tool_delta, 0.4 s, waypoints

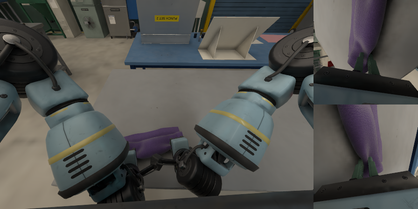R 66 451 176, -12 78 61, -16 -62 77, 15. L -92 453 138, -12 77 62, 14 64 -76, 14. Base. Head -3 48. Camera 476, 0 74 67, 100 0 0

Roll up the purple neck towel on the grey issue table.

R499506498510500500493 L500494499489500500493 B500500500
